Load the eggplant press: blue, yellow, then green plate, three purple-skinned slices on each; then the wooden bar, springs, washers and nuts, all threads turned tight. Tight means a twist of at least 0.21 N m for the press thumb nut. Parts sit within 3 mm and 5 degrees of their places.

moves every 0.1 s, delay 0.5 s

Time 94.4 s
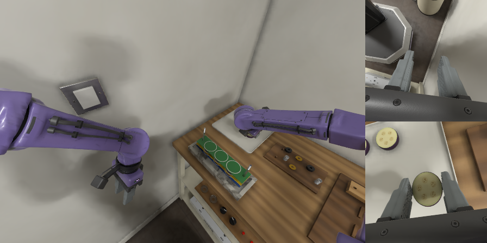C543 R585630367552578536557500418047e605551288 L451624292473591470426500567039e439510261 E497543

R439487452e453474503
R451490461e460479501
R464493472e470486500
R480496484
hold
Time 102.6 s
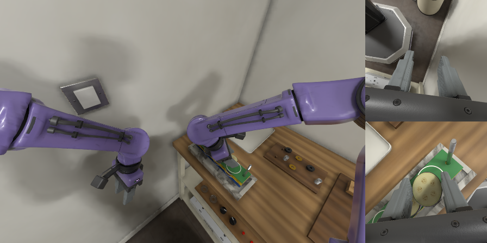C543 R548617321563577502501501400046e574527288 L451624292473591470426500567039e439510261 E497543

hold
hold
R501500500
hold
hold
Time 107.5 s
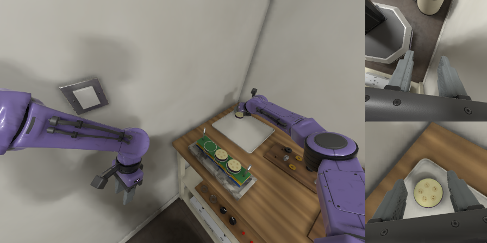C543 R592636421507571570599500490064e594577301 L451624292473591470426500567039e439510261 E497543

R500513500
R500506500500501500481
hold
hold
hold
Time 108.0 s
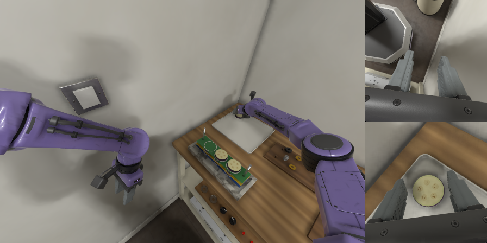C543 R591641421507571570599500490064e594578301 L451624292473591470426500567039e439510261 E497543

hold
hold
hold
hold
R500499500
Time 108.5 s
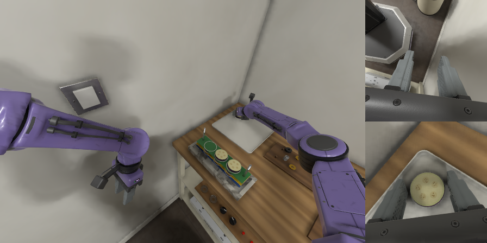C543 R591643421508571570599500489064e593580302 L451624292473591470426500567039e439510261 E497543

R500492500
R497484497500500500497
R488476484e521475489
R476473468500501500500e531465481
R465475452e536462475
R457478443500502500500e534469473
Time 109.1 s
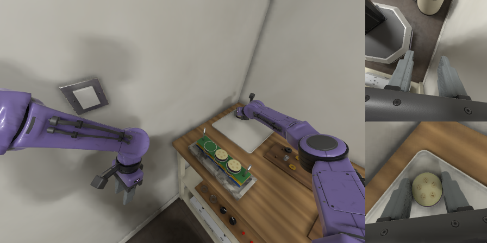C543 R591643421508571570599500489047e593580302 L451624292473591470426500567039e439510261 E497543

R453480438500502500500
R452481437500502500500
R451481437500502500500
R452481437500502500500
R452481437500502500500e506485489
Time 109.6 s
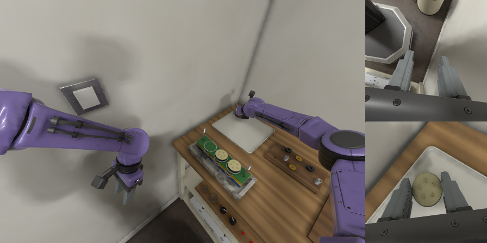C543 R585635413509571570599500488046e601570297 L451624292473591470426500567039e439510261 E497543

R452482437499503500500e504487492
R451481437
R452482437499503500500
R452481437
R452482438500502500500e480476507
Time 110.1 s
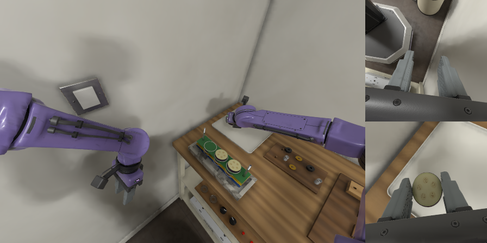C543 R566627388510570570599500485046e610561288 L451624292473591470426500567039e439510261 E497543

R454486440500502500500e475476510
R459493446499502500500
R471505462
R484513479
R494514492
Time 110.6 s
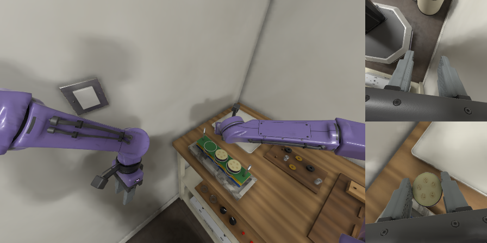C543 R546619362513571570598500482046e609554286 L451624292473591470426500567039e439510261 E497543

hold
hold
R500501499
hold
hold
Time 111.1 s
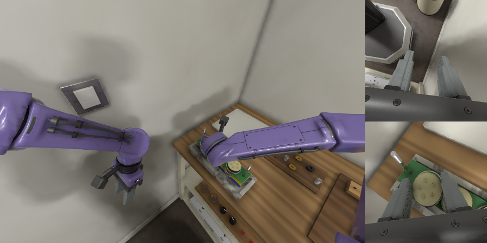C543 R532617343514571569598500480046e600546290 L451624292473591470426500567039e439510261 E497543

R501503505
R502507510
R504512515
R504514517501500500500
R503514514e499512506
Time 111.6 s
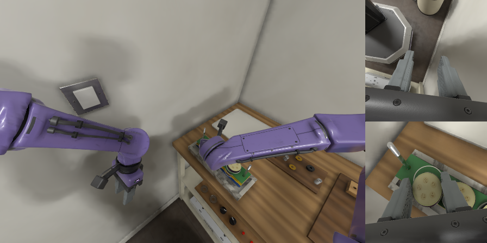C543 R531620342514571569598500480046e599547291 L451624292473591470426500567039e439510261 E497543

R502511508
R501507503
R500503500500500500518
R500501500
hold
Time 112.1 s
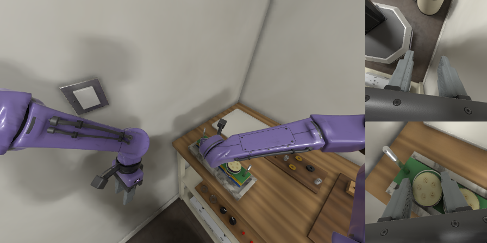C543 R532623346514571569598500480046e599549292 L451624292473591470426500567039e439510261 E497543

hold
R500499500
R500491500
R502482499500501500500
R515470494498507501500
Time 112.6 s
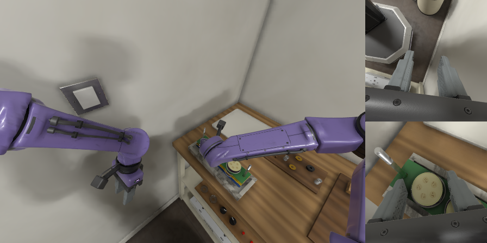C543 R532626348514571569598500480064e599551293 L451624292473591470426500567039e439510261 E497543

R532465488496513501503e522485475
R555473480493522502500e532491468
R572486474490528504500e539499462
R582498470489533505500e543507458
R584502468489535506500e544515455
R584504467489535507500
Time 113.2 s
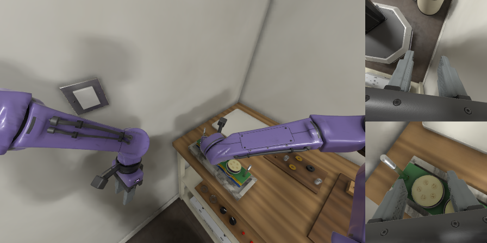C543 R533621348515571569598500478064e600549291 L451624292473591470426500567039e439510261 E497543

R583503467490536508500
R583503467491536509500
R583503467492536510500
R582504467492535510500
R580505468493535511500
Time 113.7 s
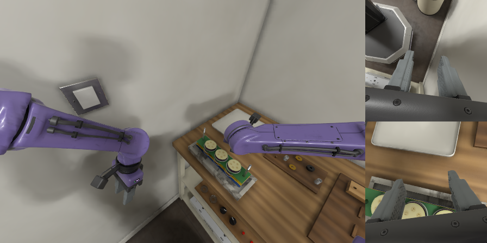C543 R560615338533580551583501444067e615548276 L451624292473591470426500567039e439510261 E497543

R579505468494535511500e508570454
R579505469496535511500e501559457
R580504468497535511500e498539459
R581503468498535511500e497522464
R580502469500536512500e497510469
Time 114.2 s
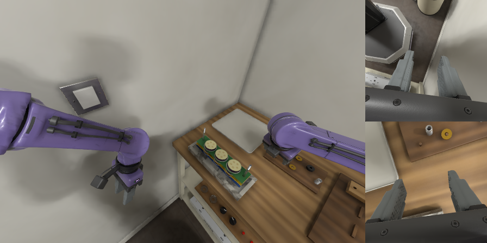C543 R594615325539589522546502411067e631567252 L451624292473591470426500567039e439510261 E497543

R580502470501536511500e498502474
R580502471502536511500e498500478
R580502471503535511500e499498486
R579502472505535510500
R577505473506534509500
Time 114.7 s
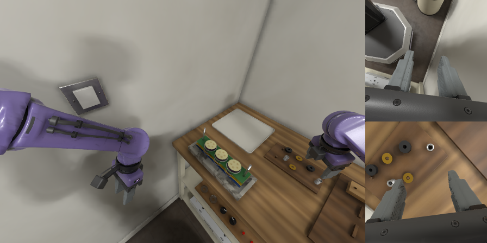C543 R626617312528596501500501400067e632590235 L451624292473591470426500567039e439510261 E497543

R567519477506530507500
R553535482505523506500
R533541489503514503500
R517536495
R506522498
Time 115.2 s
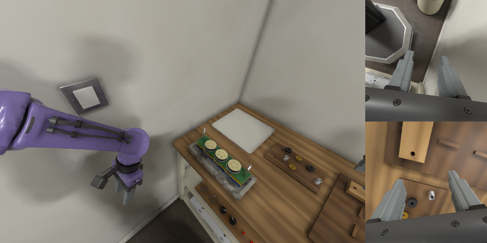C543 R658618301509599495452500412067e632590227 L451624292473591470426500567039e439510261 E497543

R501511499500501499500
hold
hold
R500500500
hold
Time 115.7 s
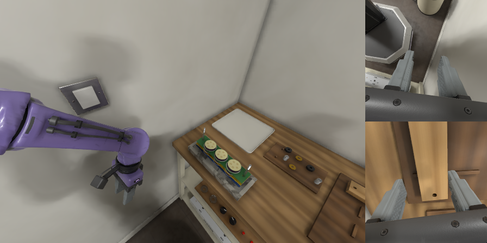C543 R678629294499600500428499431067e631593227 L451624292473591470426500567039e438510261 E497543

B500500495
B500500483
B500500470
R501500498 B500500467
B500500479
R500500500
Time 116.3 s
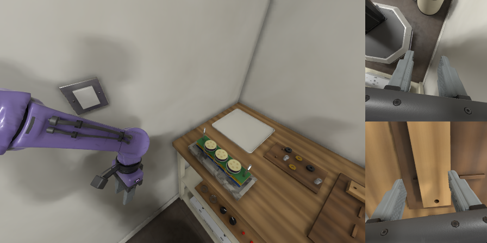C543 R678632294500600500427500431067e631594227 L451624292473591470426500567039e439510261 E497543

hold
hold
hold
hold
hold
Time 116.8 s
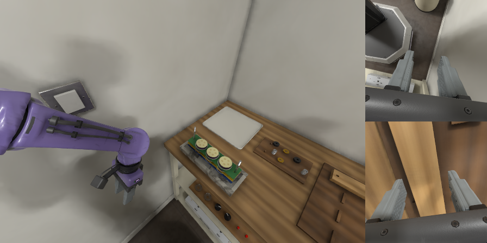C543 R678632294500600500427500431067e630595227 L451624292473591470426500567039e438510261 E497543

hold
hold
R496503506500499500500
R494508511500498500500
R493517513
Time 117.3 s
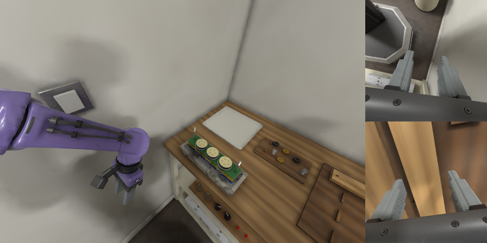C543 R678632294500600500427500431067e631594227 L451624292473591470426500567039e439510261 E497543

R494523511
R496524507
R498519503
R499512501
R500505500500499500481
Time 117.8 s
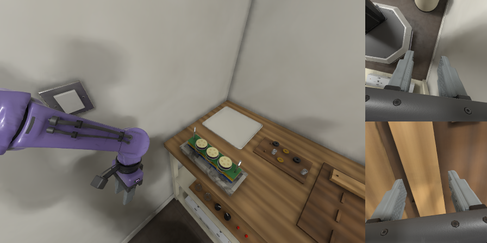C543 R678633295500600500428500431067e631594227 L451624292473591470426500567039e439510261 E497543

hold
R500500500
hold
R499498500
R499491500
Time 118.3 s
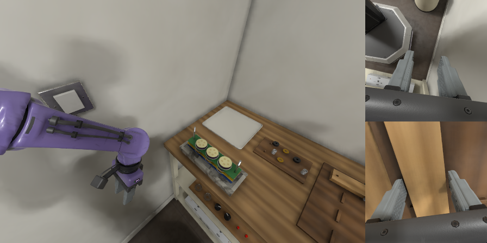C543 R676641298500600500429500430067e631595228 L451624292473591470426500567039e439510261 E497543

R496482501
R480473506
R460468511500501499500
R440470517e500497494
R428474520500501500500
R422478522
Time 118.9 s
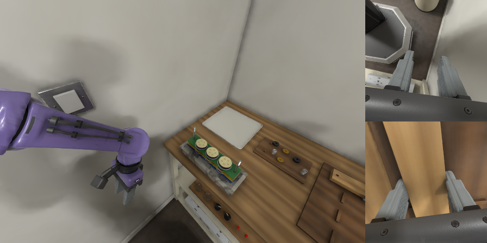C543 R676640298500600500429500430057e631595228 L451624292473591470426500567039e439510261 E497543

R420480523
R419480523500501501500
R419480523
R418480523
R418480523
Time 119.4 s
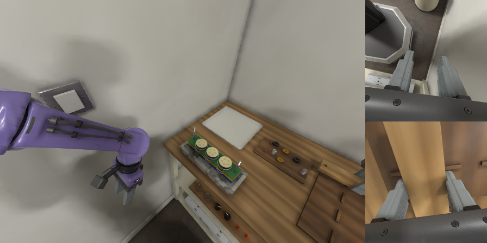C543 R657629304501600500428501430057e631593226 L451624292473591470426500567039e439510261 E497543

R418480523
R419480523500501501500
R419479523
R419479523
R418479523500501501500
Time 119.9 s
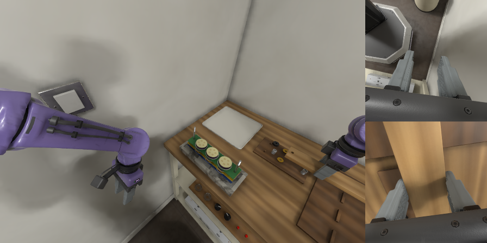C543 R625621313501600500428501431057e633586231 L451624292473591470426500567039e439510261 E497543

R419480523
R419480523
R419480523
R419479523501501501500
R419479523
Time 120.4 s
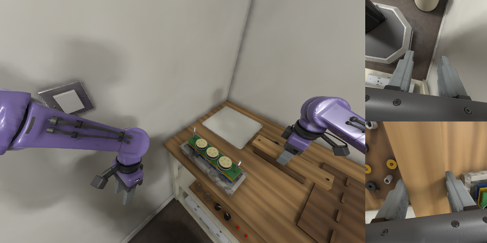C543 R592613323501600500427501432057e632574249 L451624292473591470426500567039e439510261 E497543

R421480522e448469549
R426482521e447475543
R440485517e455482533
R457489512500501501500e466488522
R476493507
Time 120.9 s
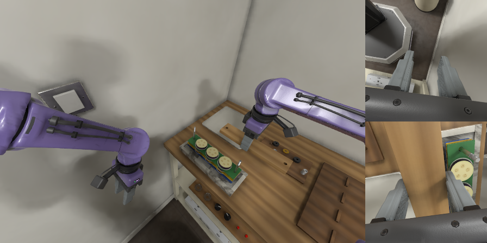C543 R559605333501600500426500433057e621557272 L451624292473591470426500567039e439510261 E497543

hold
R497498501
hold
hold
hold
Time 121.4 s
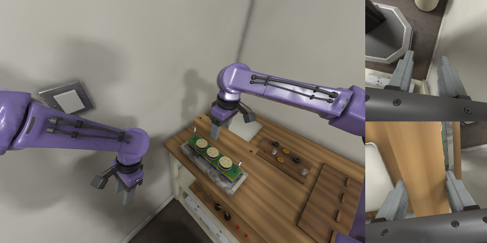C543 R534599340500600500426500433057e602547289 L451624292473591470426500567039e439510260 E497543

hold
R498506498
R496512496
R494517495500500499500
R493518495
R495516496
R497514497
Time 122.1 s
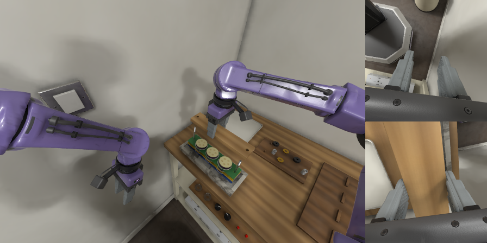C543 R532598340500600500425500434057e600546290 L451624292473591470426500567039e439510261 E497543

R499512499
R500513500
R500515500
R500517500e502509503
R500519500e502511504
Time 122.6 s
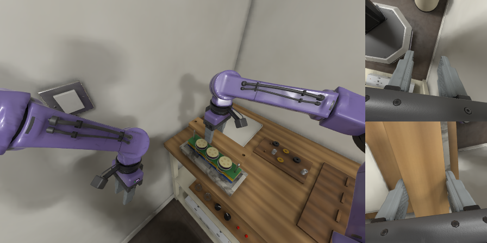C543 R530605339501600500425500434057e599548291 L451624292473591470426500567039e439510261 E497543

R500518500e502511504
R500513500
hold
hold
hold
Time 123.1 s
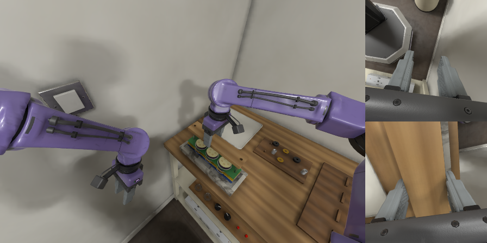C543 R530611339501600500425500434057e600550292 L451624292473591470426500567039e439510261 E497543

hold
R500502500
R500501499
hold
hold
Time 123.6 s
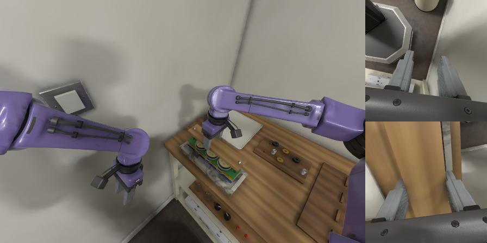C543 R530615339501600500425501434057e600553293 L451624292473591470426500567039e439510261 E497543

hold
R500502499
R500503499
R500504499
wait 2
R500502499
R500501499
R499500499
R499500498
hold
R501500498
R502499500
hold
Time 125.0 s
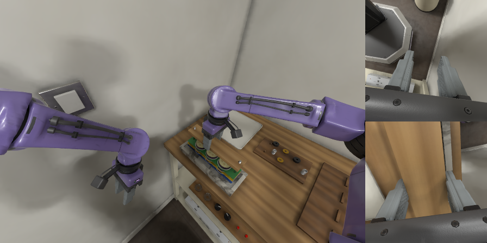C543 R530615339501600500425501434057e600552293 L451624292473591470426500567039e439510261 E497543

R501500501
R500500502
hold
R499500501
R498500501
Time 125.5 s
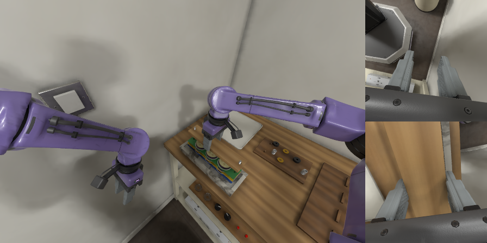C543 R530615338501600500425500434057e600552293 L451624292473591470426500567039e439510261 E497543

R498500500
R498500499
R499501499
R500501499
R501502500
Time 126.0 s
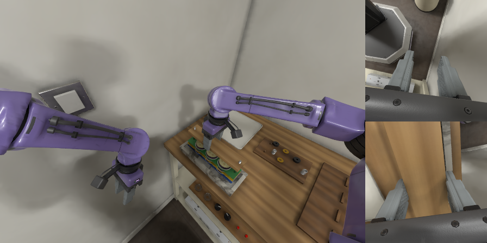C543 R530615339501600500425500434057e600552293 L451624292473591470426500567039e439510261 E497543

hold
hold
hold
hold
hold
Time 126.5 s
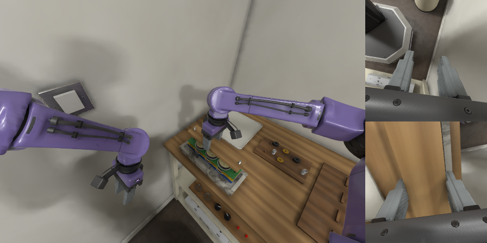C543 R530616338501600500425500434057e600552293 L451624292473591470426500567039e439510261 E497543

hold
R500499499
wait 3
R500510500
R500520500
R500527499e500514505
R500525500
R500516500
R500508500500500500510
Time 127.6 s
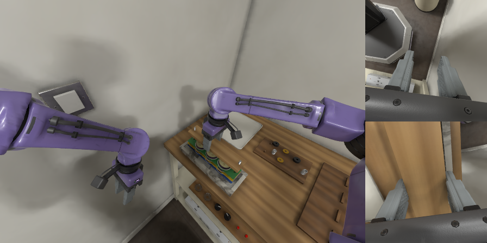C543 R530616338501600500425500434057e600553293 L451624292473591470426500567039e439510261 E497543

R500502499500500500508
hold
hold
R500499500
R500491500
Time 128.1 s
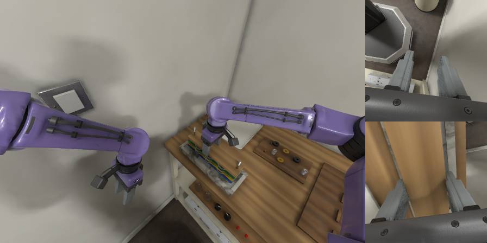C543 R530625338501600500425500434057e600556294 L451624292473591470426500567039e439510260 E497543

R502482501500501500500
R516473502501505500500
R534472504500510500500e522493481
R556484506500516500500e534502473
R572501508500520500463e540511468
R581514509500522500500e541517465
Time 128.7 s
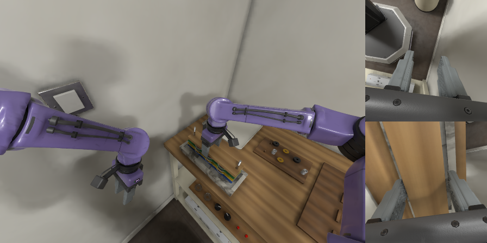C543 R530624338501600500425500434065e600556294 L451624292473591470426500567039e439510261 E497543

R583519509500523500500e538519464
R583520509500523500500e533521466
R583520509500523499500e528521468
R584520509500524499500e523519470
R584520509500524499500e518519475
